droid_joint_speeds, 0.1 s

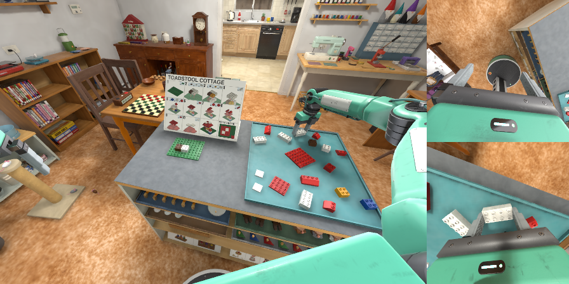R joints 95 55 -118 52 -72 73 -9, 672 -622 25, 0 1 -100, 5 -100 -1, 63. L joints 110 77 -86 124 108 -107 73, 416 378 265, -1 0 -100, 39 -92 0, 110. Torso joints 624. Base. Camera 136 -19 560, 71 -16 -68, -22 -98 0

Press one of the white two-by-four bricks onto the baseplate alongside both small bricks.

[0.04, 0.01, 0.00, 0.01, -0.01, 0.04, 0.00, 0.52, 0.00, 0.00, 0.00, 0.00, 0.00, 0.00, 0.00, 0.00, 0.000, 0.000, 0.000, 0.00]
